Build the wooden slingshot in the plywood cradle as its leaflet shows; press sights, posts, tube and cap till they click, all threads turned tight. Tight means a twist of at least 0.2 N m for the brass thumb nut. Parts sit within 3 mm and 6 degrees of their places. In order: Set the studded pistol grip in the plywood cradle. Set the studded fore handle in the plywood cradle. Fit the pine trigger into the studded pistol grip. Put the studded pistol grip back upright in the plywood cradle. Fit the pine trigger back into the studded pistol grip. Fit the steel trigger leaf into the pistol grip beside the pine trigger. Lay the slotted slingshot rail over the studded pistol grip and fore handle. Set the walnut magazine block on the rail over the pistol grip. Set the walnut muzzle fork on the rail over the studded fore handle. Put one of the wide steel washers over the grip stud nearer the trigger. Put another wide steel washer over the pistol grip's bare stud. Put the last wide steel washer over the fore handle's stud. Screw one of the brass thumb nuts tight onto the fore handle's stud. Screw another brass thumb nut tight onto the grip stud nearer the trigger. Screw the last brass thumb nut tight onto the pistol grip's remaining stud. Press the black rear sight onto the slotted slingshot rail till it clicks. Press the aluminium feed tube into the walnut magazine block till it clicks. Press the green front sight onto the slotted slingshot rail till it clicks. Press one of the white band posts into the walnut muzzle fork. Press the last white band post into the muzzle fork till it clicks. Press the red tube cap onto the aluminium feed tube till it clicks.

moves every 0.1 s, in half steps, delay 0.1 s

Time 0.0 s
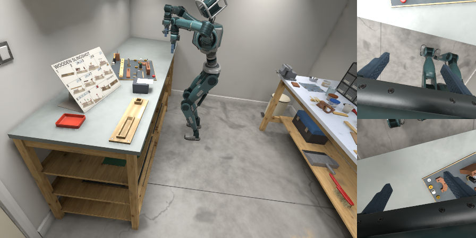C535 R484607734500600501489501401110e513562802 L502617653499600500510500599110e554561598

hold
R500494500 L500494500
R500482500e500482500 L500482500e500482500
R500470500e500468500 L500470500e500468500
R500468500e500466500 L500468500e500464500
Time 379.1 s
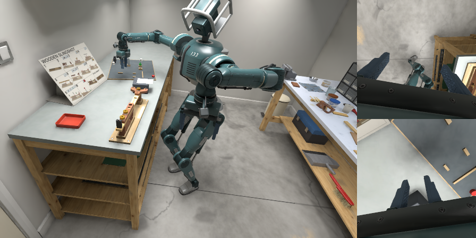C535 R411645610499600500537500593032e473593653 L527609384500600500407500536110e593566418

R490508608
R490506608
R490508608500498500500
R490508608
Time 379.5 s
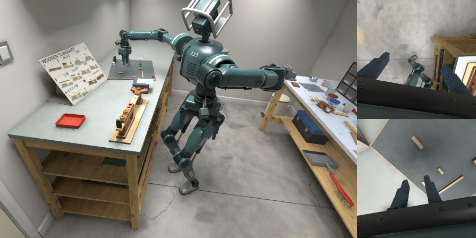C535 R409647633500600500536500593032e481591658 L527609384500600500407500536110e593566418

R489508609
R489508609
R490508608
R490508608
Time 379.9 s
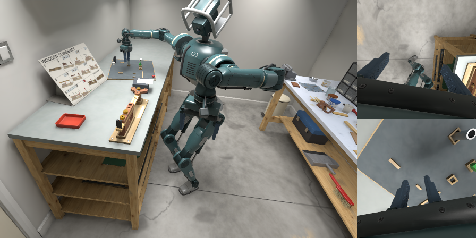C535 R407649657500600500536500593032e482590659 L527609384500600500407500536110e593566418

R490508608500498500500
R490508604
R490508592
R492506568
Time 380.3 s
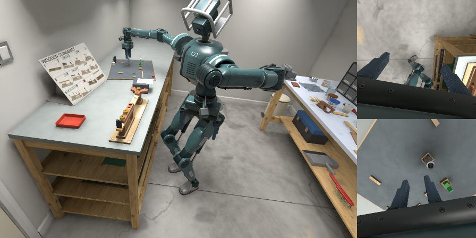C535 R405650679500600499535501594032e477593656 L527609384500600500407500536110e593566418

R494504545
R497502523
hold
hold
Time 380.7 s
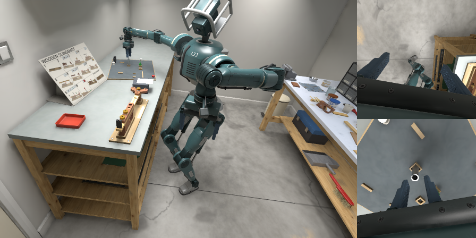C535 R405651685500600500535500594032e473594653 L527609384500600500407500536110e593566418

hold
hold
hold
R497512499
R495526499
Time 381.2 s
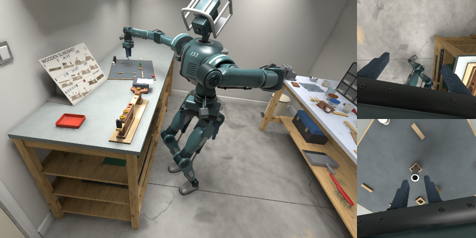C535 R405651685500600500535500594032e473594653 L527609384500600500407500536110e593566418

R495536499500498500500
R497538499
R500536500
R500530500
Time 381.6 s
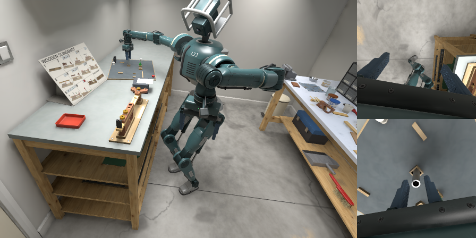C535 R404658684500600500534500594032e471597652 L527609384500600500407500536110e593566418

R500518500
hold
hold
R500498500500500500476
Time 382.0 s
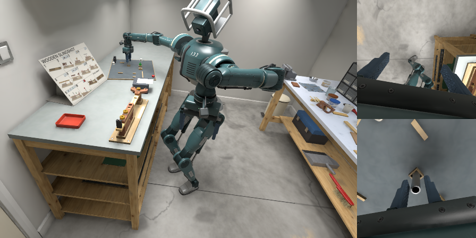C535 R404662684500600500534500594032e471597652 L527609384500600500407500536110e593566418

hold
R500500500
hold
hold
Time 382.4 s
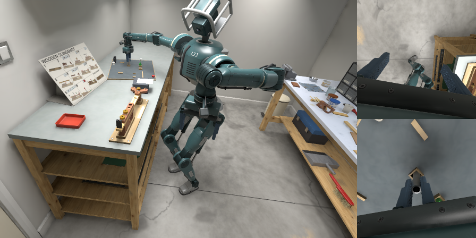C535 R404661684500600500534500594017e471597652 L527609384500600500407500536110e593566418

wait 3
R500490500
R501476497
R500460493
R500450481
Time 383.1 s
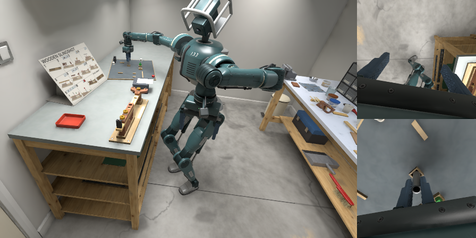C535 R404658684500600500534500594017e472596653 L527609384500600500407500536110e593566418

R501454451500498500500
R504464416
R508472388500496500500
R508476374500496500500
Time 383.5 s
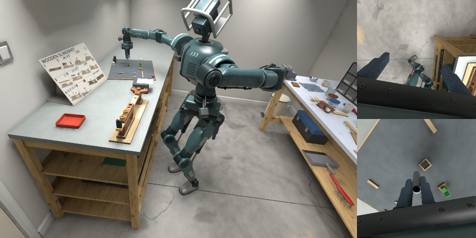C535 R404649671500600501533499594017e479592657 L527609384500600500407500536110e593566418

R511478367499494498500
R516480367
R519480368497496499500
R521480368497496499500
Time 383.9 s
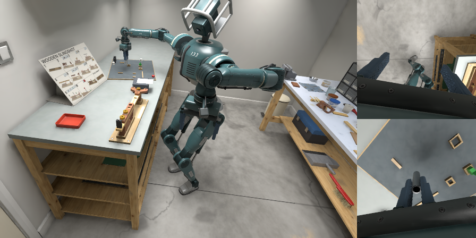C535 R407645644500600501530499595017e481591658 L527609384500600500407500535110e593566418

R526478368497494499500
R529478369499494498500
R531478369
R534480370499496498500
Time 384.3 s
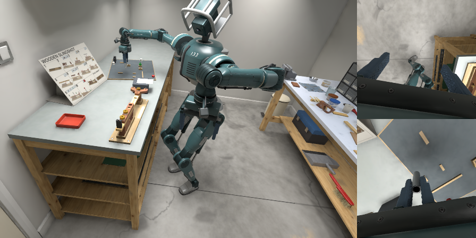C535 R413640616500600500526500597017e475593655 L527609384500600500407500536110e593566418

R538480372500494500500e450510467
R538480372500494500500
R533482373499496498500
R532486371499496498500
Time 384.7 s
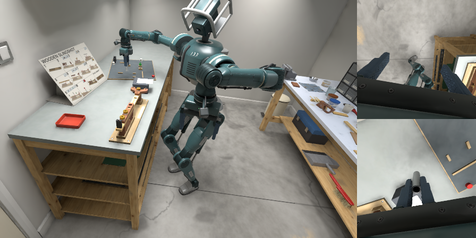C535 R421636589499600501523499597017e463596646 L527609384500600500407500536110e593565418

R527488370499494498500
R521488368e430506411
R516488367498496501500e434490402
R516488367498494501500e443476397
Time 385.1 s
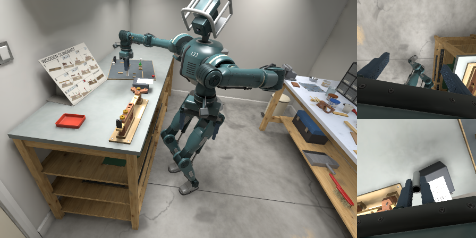C535 R426633561500600501520499598017e449597627 L527609384500600500407500535110e593566418

R517488369e451470392
R520490369500496500500e461466388
R524492369500496500500e471468385 Le500498500
R528490367498494501500e481472383
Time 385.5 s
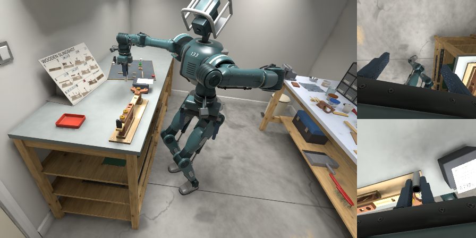C535 R430631533500600501516499599017e440590602 L527609384500600500407500536110e593565418

R532490371497494499500e491486380
R535488372
R540492376500496500500
R543500381500494500500
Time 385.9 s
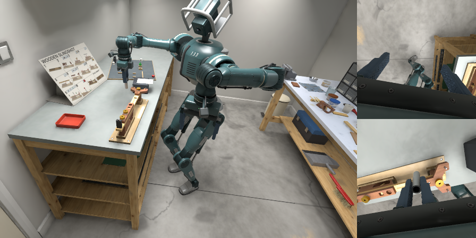C535 R437629505500600500513500599017e440587576 L527609384500600500407500536110e593565418

R540516395
R533534415498496501500
R523536442
R515528463
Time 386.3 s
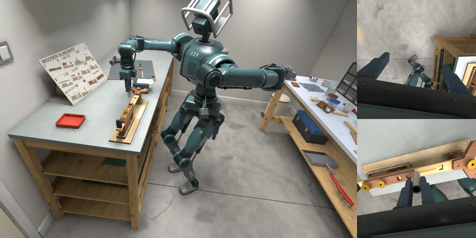C535 R445633485500600501510499600017e445588558 L527609384500600500407500536110e593565418

R506514483
hold
hold
hold
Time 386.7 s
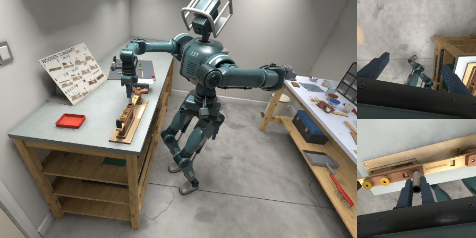C535 R447636482499600500509500600017e446589556 L527609384500600500407500535110e593565418

R500502500
R502504499
R502506499
R502508499
R500510500
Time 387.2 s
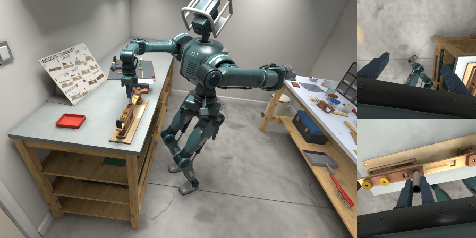C535 R447636481500600500509500600017e446590556 L527609384500600500407500535110e593565418

R500510500
R500508500
R500508500
R500510500
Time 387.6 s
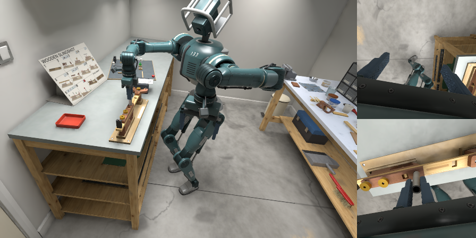C535 R447638481500600500509500600017e446591556 L527609384500600500407500536110e593565418

R500510500
R500510500
R500508500
R500506500
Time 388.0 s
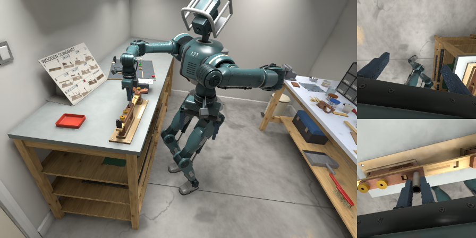C535 R447640481500600500509500600017e446592556 L527609384500600500407500536110e593565418

R500500500
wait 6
R499504498
R499508498
R500512500
R500516500
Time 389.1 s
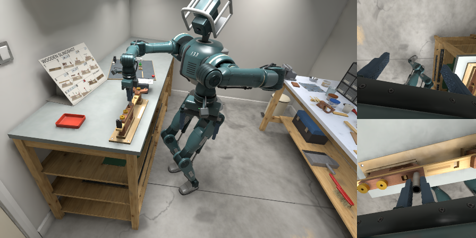C535 R447640481499600500509500600017e446592556 L527609384500600500407500536110e593565418

R500518500
R500522500502500499500
R500524500
R500528500
